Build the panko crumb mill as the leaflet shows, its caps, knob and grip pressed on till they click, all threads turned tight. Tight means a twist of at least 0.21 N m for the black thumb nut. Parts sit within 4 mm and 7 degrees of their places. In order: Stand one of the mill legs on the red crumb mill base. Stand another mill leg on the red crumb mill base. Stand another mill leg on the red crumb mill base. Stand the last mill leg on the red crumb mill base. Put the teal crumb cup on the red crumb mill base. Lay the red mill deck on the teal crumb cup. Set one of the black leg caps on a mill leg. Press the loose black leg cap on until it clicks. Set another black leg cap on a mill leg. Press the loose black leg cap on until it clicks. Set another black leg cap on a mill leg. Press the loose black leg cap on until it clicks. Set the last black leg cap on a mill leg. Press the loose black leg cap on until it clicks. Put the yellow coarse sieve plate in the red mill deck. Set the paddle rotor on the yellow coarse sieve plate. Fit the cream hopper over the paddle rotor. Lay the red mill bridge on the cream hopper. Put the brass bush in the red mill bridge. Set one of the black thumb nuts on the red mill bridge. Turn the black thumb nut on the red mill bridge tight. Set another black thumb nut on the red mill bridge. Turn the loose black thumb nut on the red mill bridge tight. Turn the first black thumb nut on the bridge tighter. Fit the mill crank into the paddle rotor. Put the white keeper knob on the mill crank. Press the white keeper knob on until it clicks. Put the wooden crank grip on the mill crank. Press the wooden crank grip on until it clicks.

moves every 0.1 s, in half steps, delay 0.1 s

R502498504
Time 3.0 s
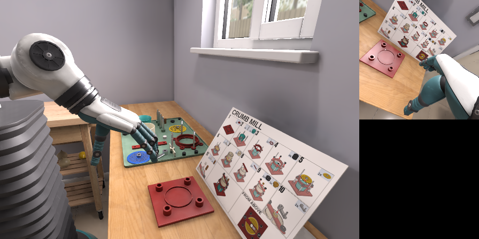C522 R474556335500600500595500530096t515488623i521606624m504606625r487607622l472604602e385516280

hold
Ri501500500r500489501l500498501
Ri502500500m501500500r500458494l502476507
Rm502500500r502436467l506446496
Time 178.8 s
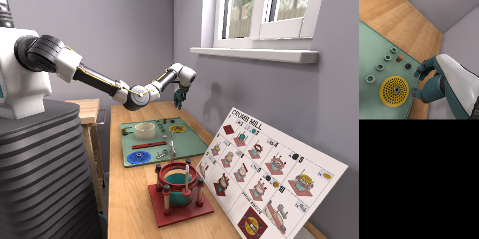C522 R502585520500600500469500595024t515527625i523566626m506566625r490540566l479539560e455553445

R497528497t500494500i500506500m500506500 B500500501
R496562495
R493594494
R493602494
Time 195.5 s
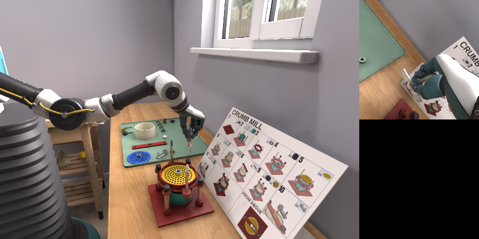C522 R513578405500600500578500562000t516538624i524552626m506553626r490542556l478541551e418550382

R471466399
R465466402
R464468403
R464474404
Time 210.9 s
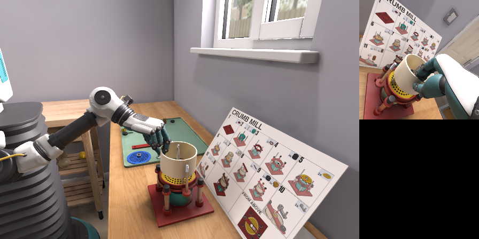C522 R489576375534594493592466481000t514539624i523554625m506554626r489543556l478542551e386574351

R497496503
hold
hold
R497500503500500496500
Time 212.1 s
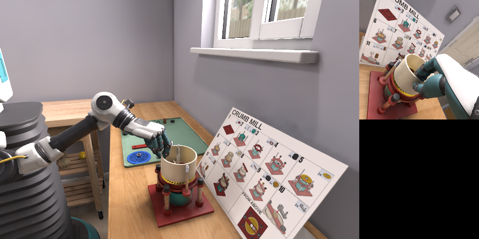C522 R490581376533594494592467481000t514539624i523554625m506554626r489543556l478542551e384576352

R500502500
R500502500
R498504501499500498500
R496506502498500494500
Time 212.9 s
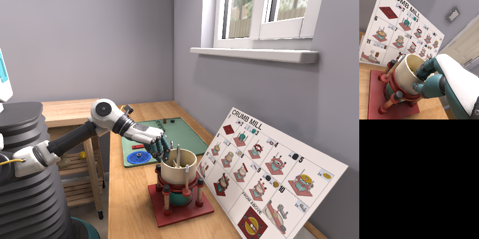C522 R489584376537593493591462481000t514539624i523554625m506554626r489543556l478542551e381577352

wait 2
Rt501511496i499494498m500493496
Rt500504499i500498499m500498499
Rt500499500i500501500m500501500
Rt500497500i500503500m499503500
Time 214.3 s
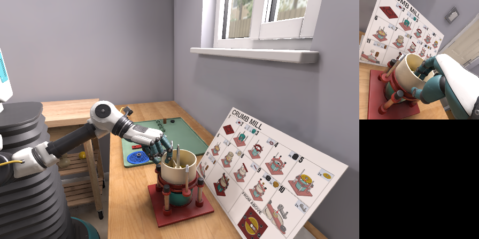C522 R489584376538592492590462481023t515528624i524566625m506566625r490541564l478540557e380578352

R498462501
R499446503l501500501
R499438503r500499501
R496442502
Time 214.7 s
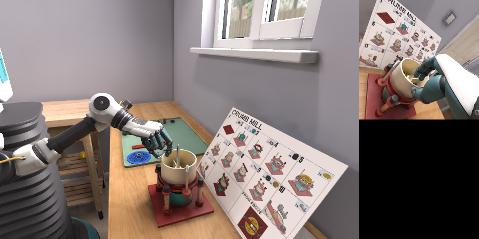C522 R489575376538592492590461481022t515528624i524566625m506566625r490541565l479540559e384575351

R496454502l500499501
R498472501
hold
hold
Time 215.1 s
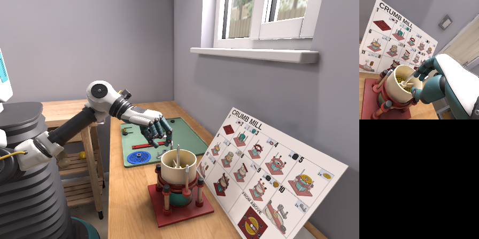C522 R489569376538592493590462481022t515528624i524566625m506566625r490540566l478539560e387573351

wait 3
Rt500496501i500506501m500496498
Rt500484503i498519503m499484486
Rt500470502i495531501m499477466
Rt500465498i495533497m500482456
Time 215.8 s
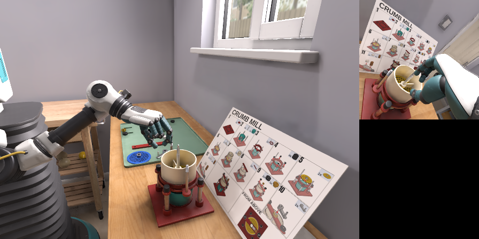C522 R489570376538592492590462481038t515514627i522584629m505550611r490540566l478539560e387573351

Rt500474496i494522495
Ri495510497
Ri497505498m501500495
Rm501501496
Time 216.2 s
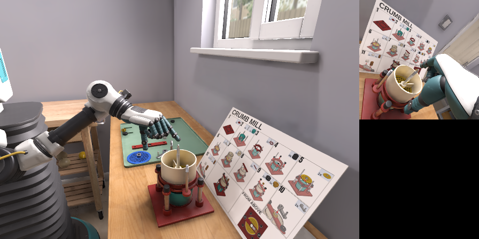C522 R489570376538592492590462481070t515488623i515604624m506542578r490540566l478539560e387573351

R498496505500498500500t500505501i499494501
R494498518499490503500t500511501i500483499m500501498
R489500531498480505500t500514501i500484498
R486504545497470508500t500512498i500487492
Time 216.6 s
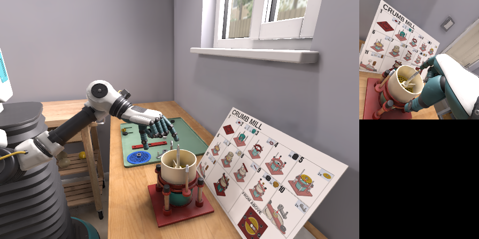C522 R488570379536593494592463488054t515498624i515590624m506543575r490540566l478539560e387574351

R485506552497464508500t500511492i501488484
R485504556497462508500t501513484i501489486
R483504557498460510500t501511485i501492491
R483506559498460510500t501510489i500497497
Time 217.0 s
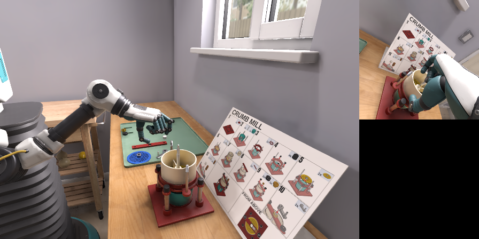C522 R485572390531595501594469513031t516514611i516576608m506543575r490540566l478539560e387574353

R485506558498462510500t500504495
R485506558497462508500t500503498
R485506556497460508500
R485504556498460510500
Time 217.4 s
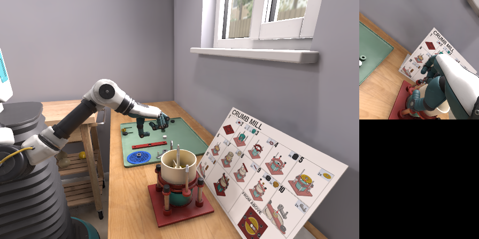C522 R482574402524597506588476540025t516519606i516575607m506543575r490540566l478539560e389575357

R483504559498462510500
R483506559498462510500
R483506559498462510500
R485504558498462510500
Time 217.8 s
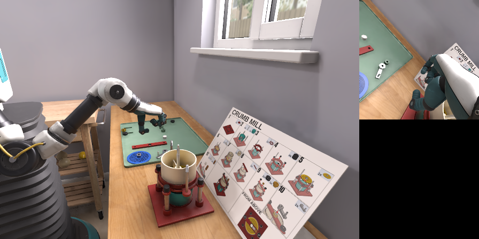C522 R479576414515598509576483563025t516519606i516575607m506543575r490540566l478539560e393574365

R485506558498460510500
R485506556497460508500
R483504557497462508500
R483504559497462508500
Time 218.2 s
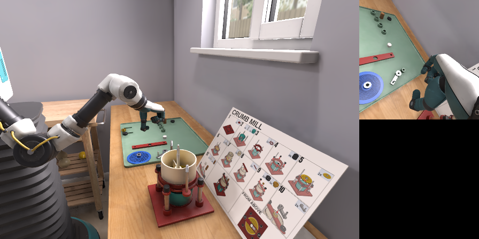C522 R476578426506599510556489582025t516519606i516575607m506543575r490540566l478539560e397573376

R483506559498462510500
R483506559496462510500
R483504559496462510500
R483504559497462508500
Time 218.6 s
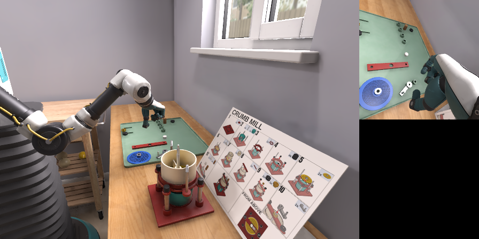C522 R472580438496600507532494595025t516519606i516575607m506543575r490540566l478539560e402569389

R485506556497462508500
R483506557497462508500
R483506559498462510500
R483506559498462510500
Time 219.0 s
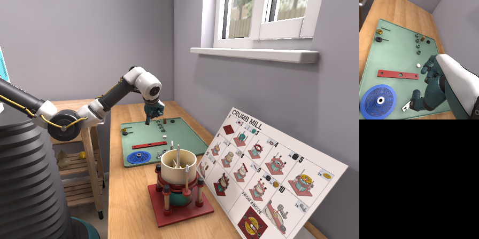C522 R469582450488599503505498600025t516519606i516575607m506543575r490540566l478539560e406562401

R483506559497462508500
R483506559497462508500
R485504556497464508500
R486502545496472506500
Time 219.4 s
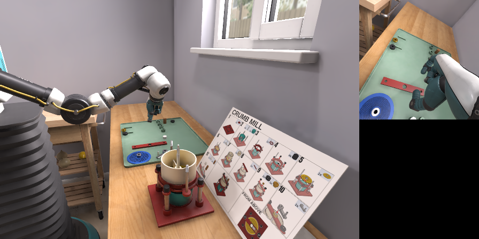C522 R466584461482598497478499598025t516519606i516575607m506543575r490540566l478539560e410550414

R488502533497478503500
R492500516499488503500
R496496506
hold
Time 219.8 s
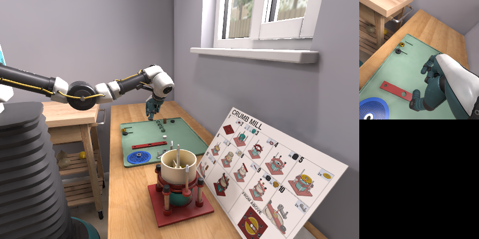C522 R465584466480598493468500595025t516519606i516575607m506543575r490540566l478539560e412543418

hold
hold
hold
R496498500
hold
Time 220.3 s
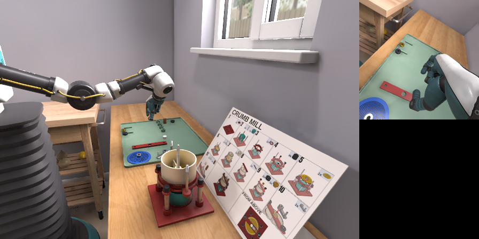C522 R465584466480598494469500595025t516519606i516575607m506543575r490540566l478539560e412543418

hold
hold
R496502502
R496516502e502520499
R496534500e502544499
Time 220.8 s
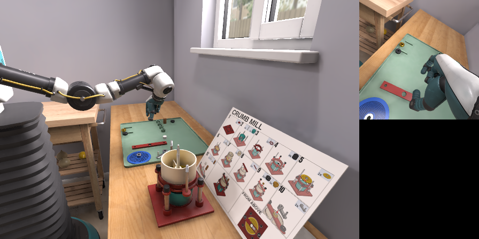C522 R465585466480598494469500595025t516519606i516575607m506543575r490540566l478539560e412544418

R496552500e502558499
R498550501e503554501
R498540501e503550501
R496532502e503550501
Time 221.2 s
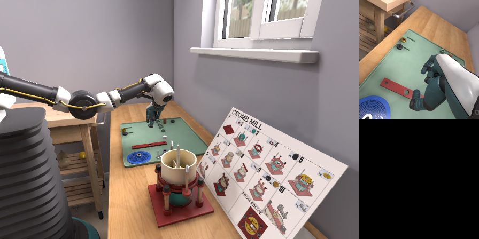C522 R465596466480598493469500595025t516519606i516575607m506543575r490540566l478539560e412556418

R496520502e504550500
R496506500e504534500
hold
hold
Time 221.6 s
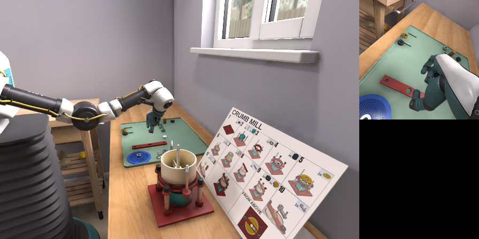C522 R465600466480598493469500595025t516519606i516575607m506543575r490540566l478539560e412564418

hold
hold
R498502501
R497522499
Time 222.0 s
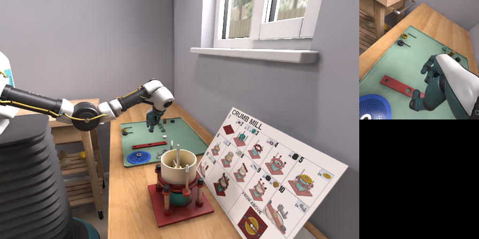C522 R465600466480598494469500595025t516519606i516575607m506543575r490540566l478539560e412563418

R497546497
R497568497
R497574497
R497568497
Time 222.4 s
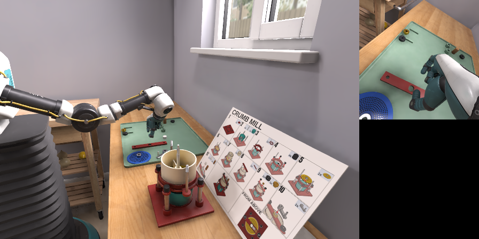C522 R465610465480598493469500595025t516519606i516575607m506543575r490540566l478539560e412565418

R497556499
R498538501
R496526502
R496514500
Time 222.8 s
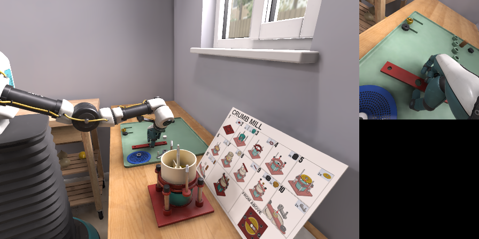C522 R465622465480598493469500595025t516519606i516575607m506543575r490540566l478539560e413563418

hold
hold
Rt501505500i501494500
Rt501511500i501488500
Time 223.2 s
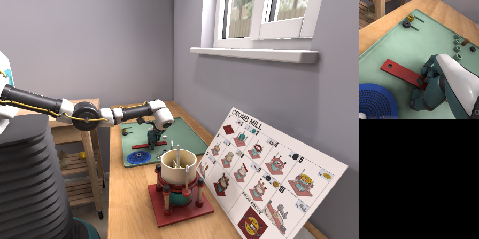C522 R465623465480598493469500595024t517520606i516574607m506543575r490540566l478539560e413563418

R498498501
Ri500495500
Rt499498501i500500499
Rt499496499i501497498m500500499r500501499l501501499
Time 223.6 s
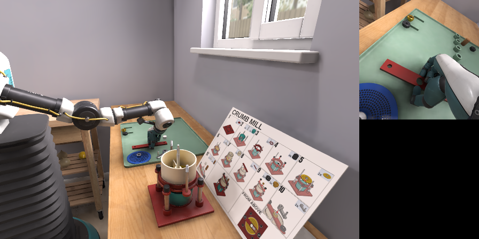C522 R465623465480598493469500595013t518527607i517567608m506543574r490540566l478539560e413563418

Rt499498499i501494498m500500497r500500497l501500497
Rt499500499i501494498l501501497
R497494499t500503499i501494498m500500497r500500497
R496486500t500506499i501494499m500500497r500500497l501501497
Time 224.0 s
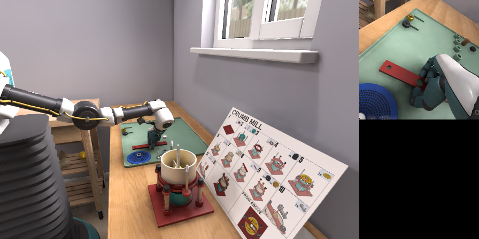C522 R465623465480598493469500595014t517525606i518564607m506543571r490540563l479540557e413563418

R496476500m500500497
R496468500t500504499m500500497r500500497
R496462500t500501499i501495498m500500497r500501497l500500498
R497440499i501494497m500500497l500500498
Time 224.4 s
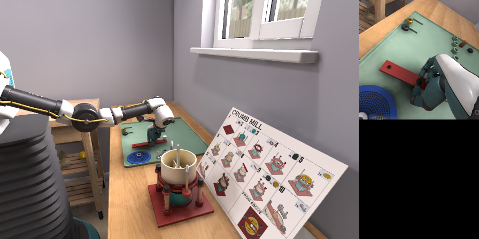C522 R465618465480598494469500595013t518526607i518565609m506544568r490540560l479540554e412565418

R500420496500502500500t500502498m500500497r500501498l500500498
R509412475500512500500t500503498i501493497m500500497r500501498l500501498
R516418450500524500500t500504498m500501498
R525434429500534500500m500501498
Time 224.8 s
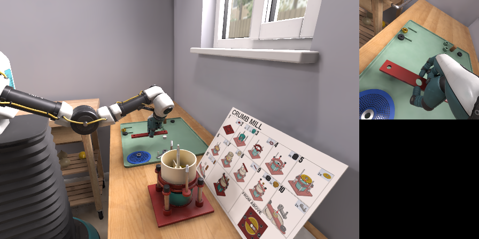C522 R467602460480598495477500597013t518526607i518565608m506544564r490541557l478541552e412568413

R528448423500538500500i501492497r500501499l500501499
R530456420501538502500m500501499
R528458423501538502500
R528458423500538500500
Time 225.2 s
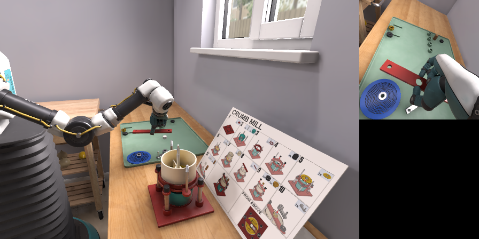C522 R474593444479598501504499600014t518526607i518565609m506545563r490542556l478542551e414572398

R528458423500538500500
R530458420498538501500
R530458420498538501500
R528458423500538500500
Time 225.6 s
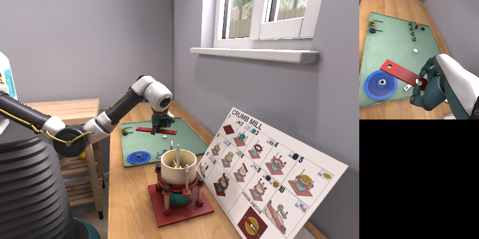C522 R480585428480598506531500595014t518526607i518565609m506545563r490542556l478542551e416572383

R528458421500538500500
R530458420500538500500
R530458420500538500500
R528458423500538500500
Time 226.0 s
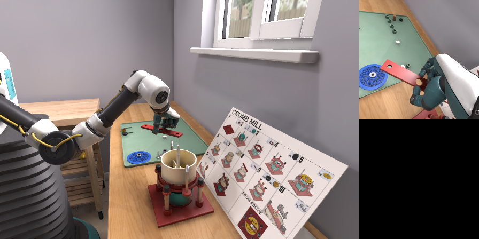C522 R487577411482598512555500583014t518526607i518565609m506545563r490542556l478542551e417569368

R528456421499538498500
R527458424499538498500
R528458423500538500500
R528458423500538500500
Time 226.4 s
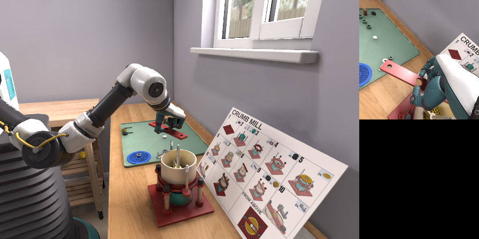C522 R494569395486598516576500565014t518526607i518565609m506545563r490542556l478542551e416564356

R528456421500538500500
R528458421497538499500
R527466424497538499500
R520494440500530500500
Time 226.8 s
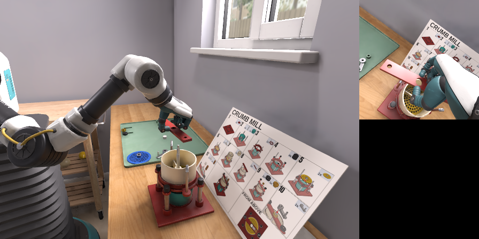C522 R500562379491598519591500542014t518526607i518565609m506545563r490542556l478542551e416558349

R513524458500520500500
R506542478500512500500
R500538494
R496522502
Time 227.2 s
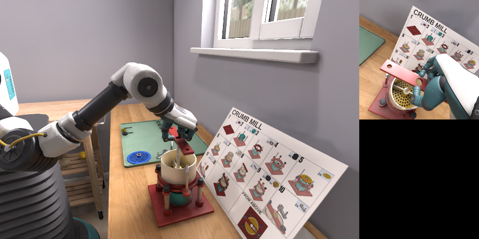C522 R503569373493598520595500532014t518526607i518565609m506545563r490542556l478542551e413559345

hold
hold
hold
R497498503502498499500
R498500505504496498500
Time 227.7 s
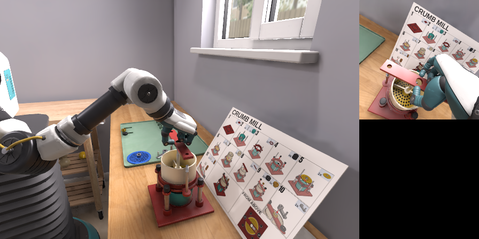C522 R503570373493598520595500532014t518526607i518565609m506545563r490542556l478542551e413560344

R499510503504496498500
R496518502
R496522500
R496520502
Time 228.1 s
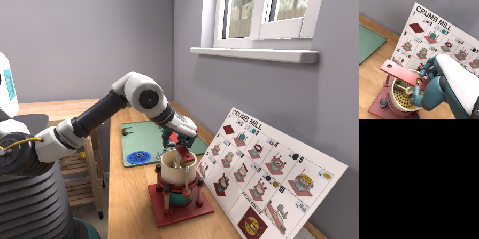C522 R503573374493597522594499534014t518526607i518565609m506545563r490542556l478542551e411561343

R496516502
R496510502
R498506501
R498506501
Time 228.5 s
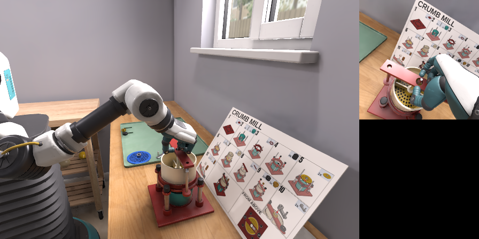C522 R503577374493597522594499534014t518526607i518565609m506545563r490542556l478542551e410562343

R496510502
R496514502
R496514502
R497514499
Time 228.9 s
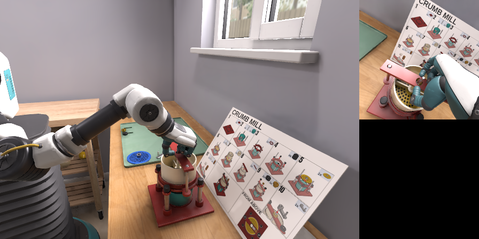C522 R503580374493597522594499534014t518526607i518565609m506545563r490542556l478542551e410563343

R497510499
R496506502
hold
hold
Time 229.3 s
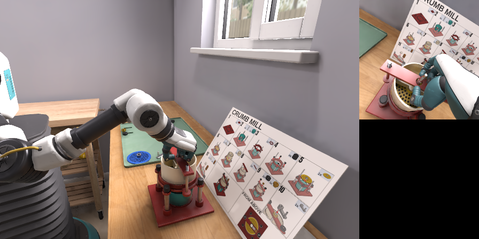C522 R503583374493597522594499534014t518526607i518565609m506545563r490542556l478542551e409564343

hold
Rt499502499i500496498
Rt500500501i500499500
Rt500498500i500502500
R498498501t500495501i500504500
Rt499492500i499508499m500499503r500499502l500499501
Rt498494499m500499506r500497503l501497503
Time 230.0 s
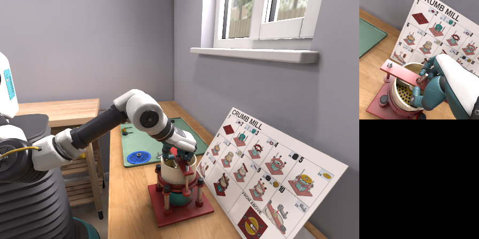C522 R503583374493597522594499534018t518523607i517568609m506545563r490542556l478542551e409564343

Rt499499499i500504499r500499506l500499504
Rm500500506r500499504l500499503
R496484502i500499500m500500506r500500503l500501504
R496464502r500500502l501499504
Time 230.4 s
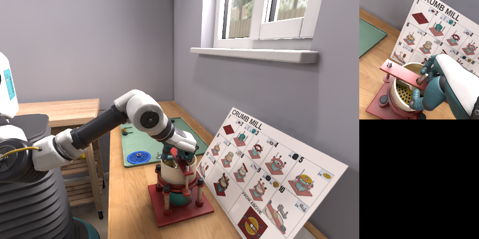C522 R503583374493597522594499534023t517520607i517573608m506544570r490540562l478540555e409564343

R496446502r500500502l501499504
R496440500r500500502
R497452499r500500502
R498474501r500500502
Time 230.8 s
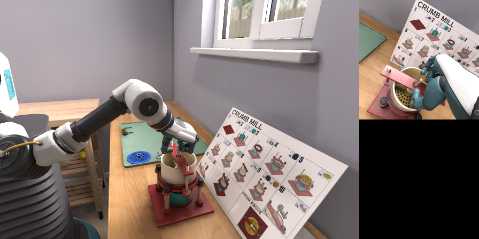C522 R503573374493597522594499534022t517521607i517572608m506544574r490540564l479539559e412560343

hold
hold
hold
hold
Rt500498504i500504506m500499505
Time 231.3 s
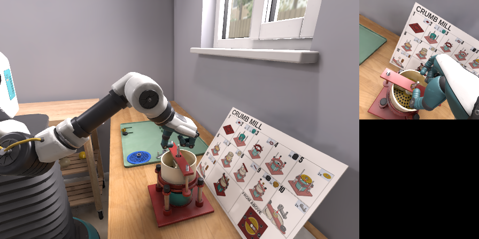C522 R503572374493597522594499534022t517521607i517572608m506544574r490540566l479539559e412560344

Rt501490513i501514514m499504523
Rt501478517i503525516m498523542
Rt501471512i505527510m499555545
Rt500476504i505515503m499554529
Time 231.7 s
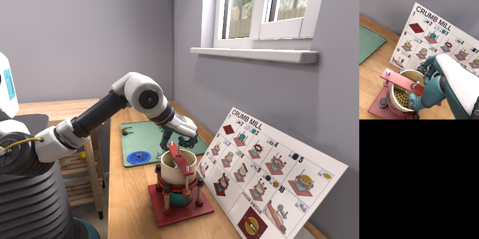C522 R503572374493597522594499534065t518501624i519598625m504564616r490540566l479539559e412560344

Rt497487499i505508499m502542509
Rt497495499m502518500
hold
hold
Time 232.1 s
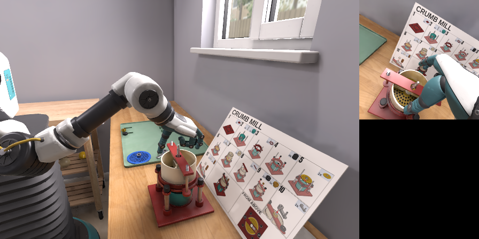C522 R503572374493597522594499534096t515487623i524606624m506606625r490540566l479539559e412560344

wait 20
R486478512499494498500t500512501i500490501m500493500
R473462529497488497500t500517501i500484501m500488500
R454464550491478493500t500516501i500485501m500488500
R438482569488470492500t500513500i500487500m500488500
